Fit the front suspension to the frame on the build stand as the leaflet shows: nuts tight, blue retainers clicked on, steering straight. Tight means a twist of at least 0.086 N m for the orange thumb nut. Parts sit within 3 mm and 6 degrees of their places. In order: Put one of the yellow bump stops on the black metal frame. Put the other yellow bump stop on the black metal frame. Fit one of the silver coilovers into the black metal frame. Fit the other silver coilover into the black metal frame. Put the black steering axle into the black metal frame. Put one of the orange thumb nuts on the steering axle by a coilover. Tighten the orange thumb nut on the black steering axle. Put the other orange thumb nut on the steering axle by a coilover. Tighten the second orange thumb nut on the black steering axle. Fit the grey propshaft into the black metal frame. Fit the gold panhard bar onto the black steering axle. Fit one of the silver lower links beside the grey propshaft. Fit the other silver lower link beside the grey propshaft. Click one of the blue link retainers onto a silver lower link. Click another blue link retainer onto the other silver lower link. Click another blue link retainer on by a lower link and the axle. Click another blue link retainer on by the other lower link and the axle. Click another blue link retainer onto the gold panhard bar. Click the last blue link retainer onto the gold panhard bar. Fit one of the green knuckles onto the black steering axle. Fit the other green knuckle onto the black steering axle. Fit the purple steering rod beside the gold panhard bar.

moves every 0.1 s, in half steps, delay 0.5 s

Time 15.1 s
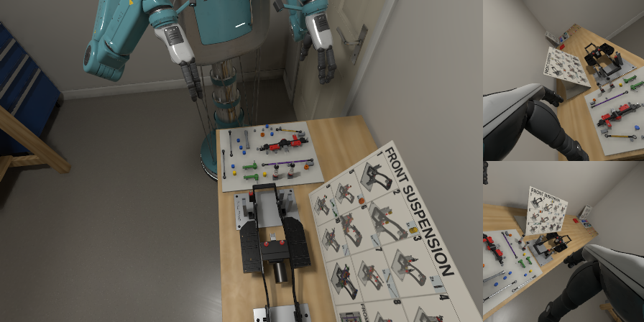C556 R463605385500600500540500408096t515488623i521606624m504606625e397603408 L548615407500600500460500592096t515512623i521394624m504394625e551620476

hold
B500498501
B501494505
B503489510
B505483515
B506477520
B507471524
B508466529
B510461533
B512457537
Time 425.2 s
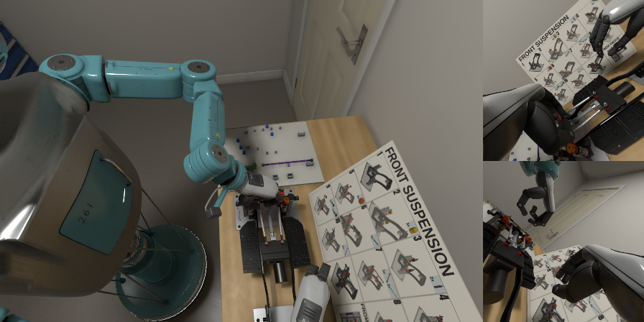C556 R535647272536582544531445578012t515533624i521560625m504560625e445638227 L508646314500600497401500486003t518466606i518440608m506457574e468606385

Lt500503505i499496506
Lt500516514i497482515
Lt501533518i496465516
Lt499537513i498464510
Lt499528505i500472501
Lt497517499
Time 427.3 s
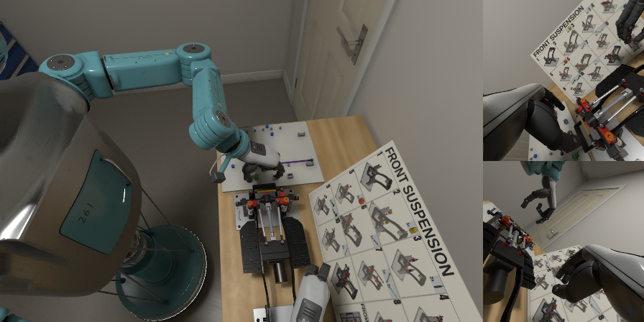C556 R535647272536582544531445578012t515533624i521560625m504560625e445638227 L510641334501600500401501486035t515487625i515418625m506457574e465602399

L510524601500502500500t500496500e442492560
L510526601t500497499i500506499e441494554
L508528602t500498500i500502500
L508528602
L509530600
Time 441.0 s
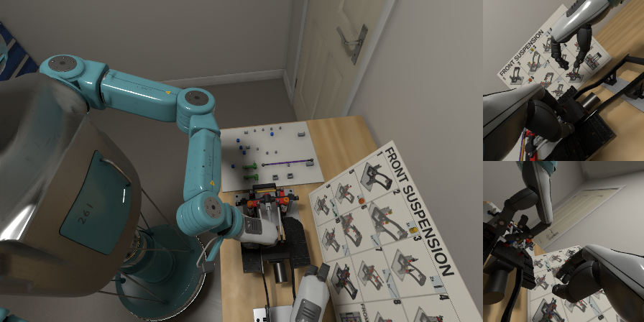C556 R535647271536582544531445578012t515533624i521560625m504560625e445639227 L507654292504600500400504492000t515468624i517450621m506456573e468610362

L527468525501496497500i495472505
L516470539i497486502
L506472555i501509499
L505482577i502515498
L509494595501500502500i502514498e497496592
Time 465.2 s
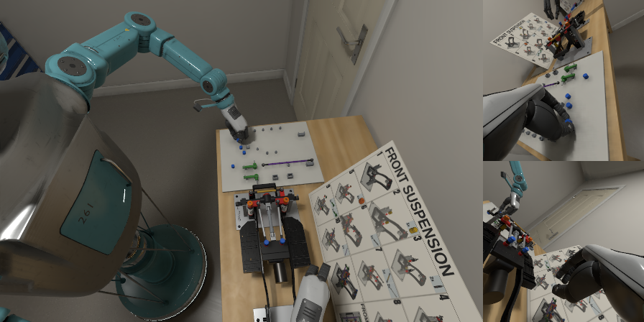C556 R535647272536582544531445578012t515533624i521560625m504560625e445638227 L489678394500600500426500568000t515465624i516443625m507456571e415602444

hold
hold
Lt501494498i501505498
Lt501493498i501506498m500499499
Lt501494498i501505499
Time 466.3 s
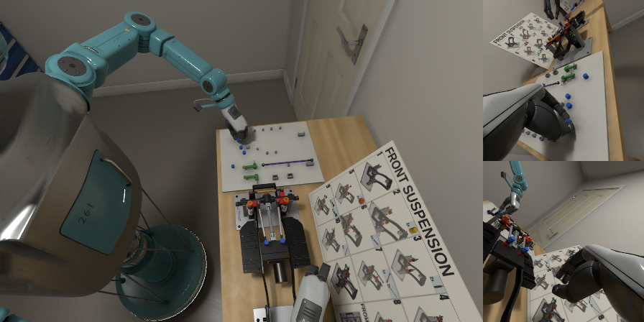C556 R535647272536582544531445578012t515533624i521560625m504560625e445638227 L489678394500600500426500568001t515465624i516442625m507455566e415602444

Lt501491497i501507497m500499498
Lt501491497i501509497m500499498
Lt501490497m500500498
Lt501492498
Lt501491497i502510497
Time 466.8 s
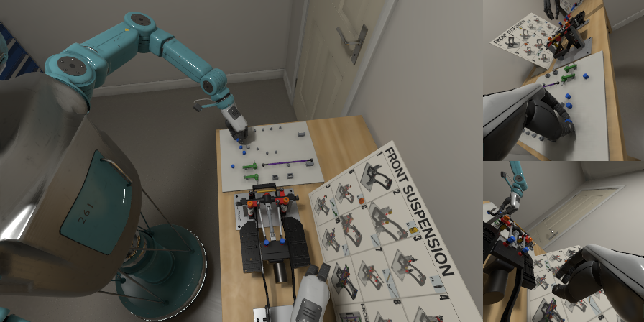C556 R535647272536582544531445578012t515533624i521560625m504560625e445638227 L489678394500600500426500568001t515465624i516442625m507456566e415602444

hold
Lt501490497
L500498500i501509497
L501482497
L503464492t501492498i501508498
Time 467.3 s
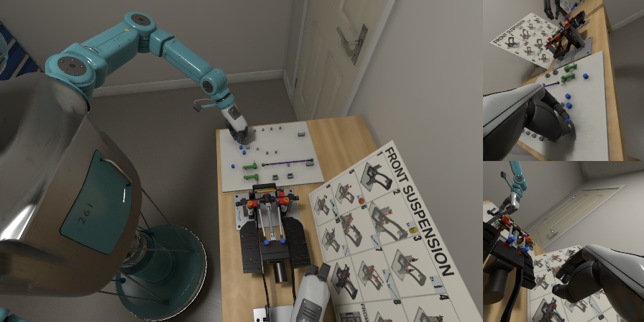C556 R535647272536582544531445578012t515533624i521560625m504560625e445638227 L489678394500600500426500568000t516464624i516442625m507455563e415602444

L506452471500502500500t501495499i501505499
L512448446499504498500t501497499i501504499m499500501
L520448424499506498500m499500502
L521450413498506501500m500500503
L522452406498506501500t500495499
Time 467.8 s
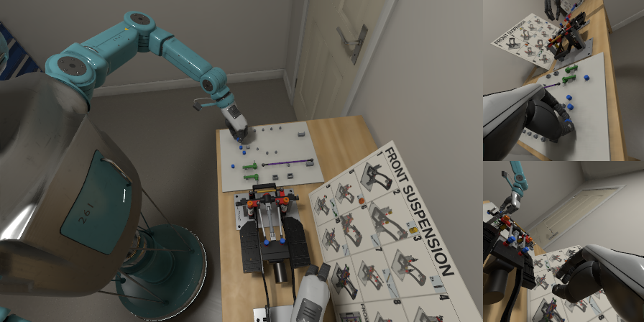C556 R535647272536582544531445578012t515533624i521560625m504560625e445638227 L490675394500600500426500568000t516464624i516442625m507455563e415602444

L521454404499506498500
L523456403499506498500
L523460403499506498500e573508457
L524464400499506498500
L524466400497508499500
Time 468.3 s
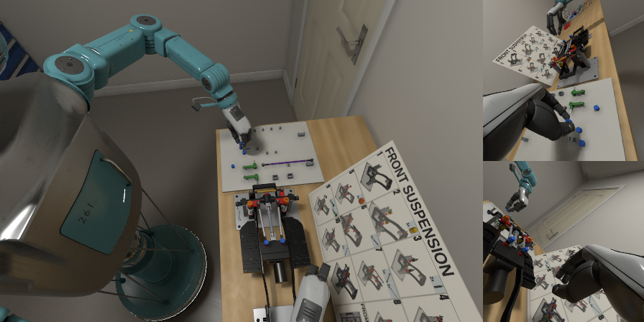C556 R535647272536582544531445578012t515533624i521560625m504560625e445638227 L493662376500600499429501571001t516465624i516442626m506456565e422603442

L523468399497508499500
L521472399499506498500
L521478404499506498500
L521486413499506498500
L516502431497506499500e536502445
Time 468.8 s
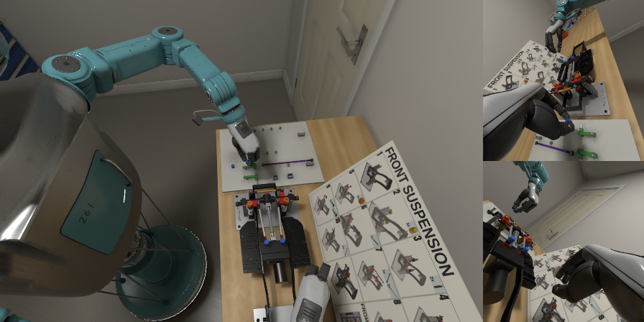C556 R535647272536582544531445578012t515533624i521560625m504560625e445639227 L499651350501600499433502574001t516464624i516442626m507455566e440606431

L510516451e522504463
L506524475499502498500
L502524490
L500516500
hold
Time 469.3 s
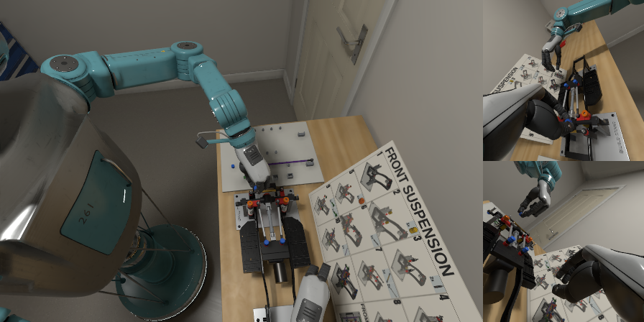C556 R535647272536582544531445578012t515533624i521560625m504560625e445639227 L505646325502600498438503578001t516464624i516442626m507455566e457608412

hold
hold
hold
hold
hold
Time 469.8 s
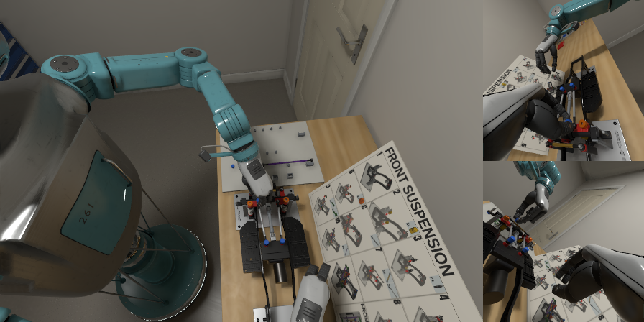C556 R535647272536582544531445578012t515533624i521560625m504560625e445639227 L506651321502600497439504579001t516464624i516442626m507455566e460610407

L500502500
L500506500
L500510500
L500510500
L500510500
L500510500
L500508500
hold
Lt501495498
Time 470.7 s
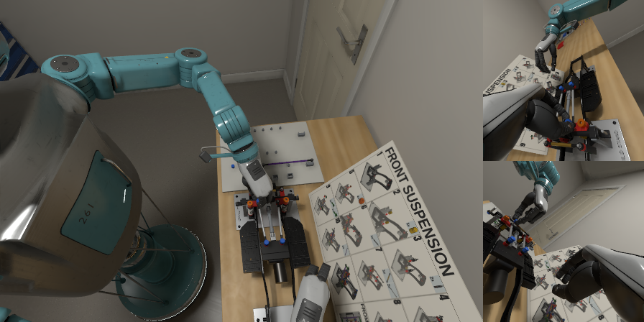C556 R535647272536582544531445578012t515533624i521560625m504560625e445639227 L506652321502600497439504579001t516464624i516442626m507455566e460610407

Lt501494498i500505498
Lt502493498i501506498m500500499
Lt502492498i501508498m500500498
Lt502493498i501506498
Lt501491497i501510497
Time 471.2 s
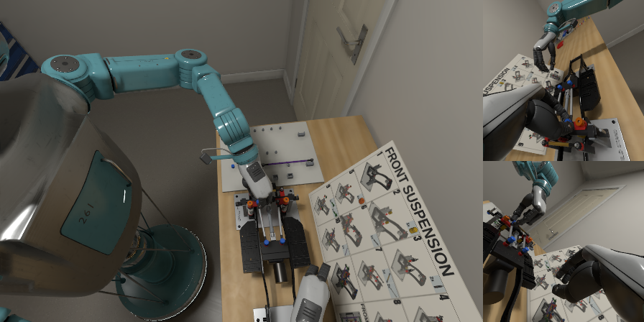C556 R535647272536582544531445578012t515533624i521560625m504560625e445639227 L506653321503600497439504579001t515464624i516442626m507455566e459611407

Lt502483493i503517493
L500504500t502476489i504524489
L502506499t502479492i504521491m500500499
L502506499t501484494i502518493
L502508499t502481492i504520491
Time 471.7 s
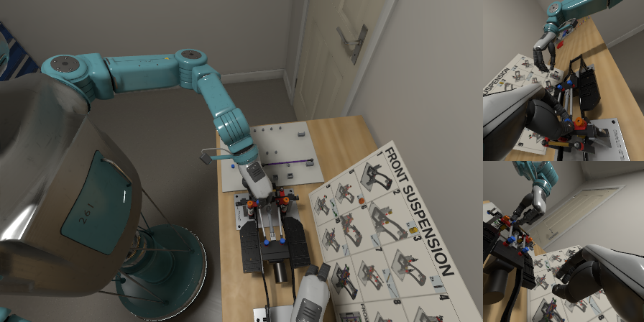C556 R535647272536582544531445578012t515533624i521560625m504560625e445639227 L506654321502600497439504579000t516464624i516442626m507455564e459611407

L501512502t502478491i504522490
L501514502t502477490i504523489
L500514500502500499500m500499499
L500514500
hold
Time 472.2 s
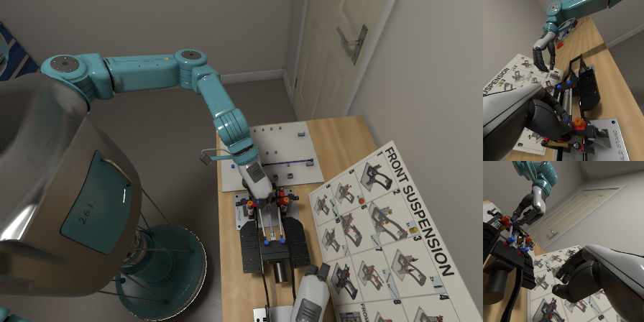C556 R535647272536582544531445578012t515533624i521560625m504560625e445639227 L506654320503600497439504579000t517462624i516443625m507455564e459611407

L501508502
L504504503
L508494503t501483492
L508494503t502482492
Lt499506502i497491504m499502512
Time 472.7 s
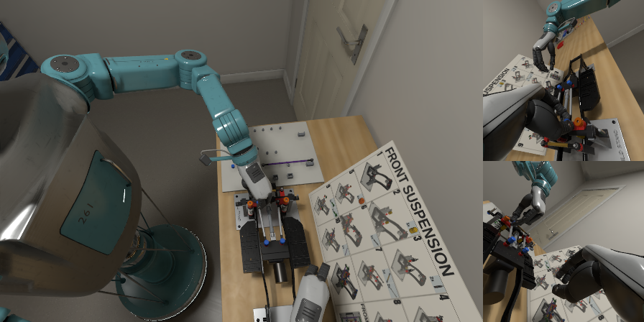C556 R535647272536582544531445578012t515533624i521560625m504560625e445639227 L506654320504600497439505579000t516463624i518444625m507455563e459612407

Li498494504
hold
Li499498502
Lt500496499i500501499
Lt501486495i501510495m500500497
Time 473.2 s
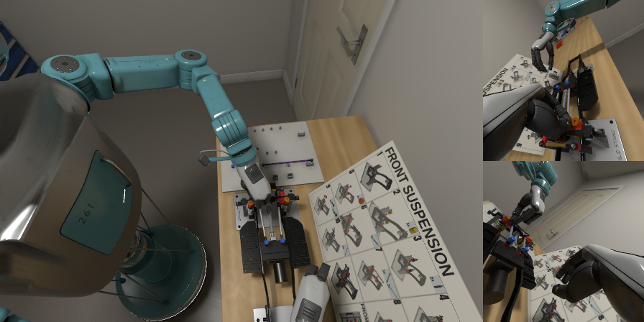C556 R535647272536582544531445578012t515533624i521560625m504560625e445639227 L505654320503600497439504579000t515458622i519453621m507455563e459612407

Lt502478491i503517490
L507504506t503478490i504518490
L509506505t502480491i504518490m500500497
L509510505m500500497
L510512506
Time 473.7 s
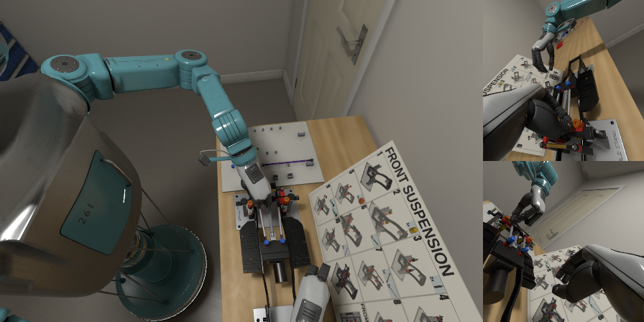C556 R535647271536582544531445578012t515533624i521560625m504560625e445639227 L505654320503600497439504580000t516461623i518451624m506456574e459612407

L510516506t499505502i499497503m500500504
L510518506t500496499i500501500m500500504
Lt501486495i502509495m500500501
L508516507t502478490i503517490m500500497
L508512507
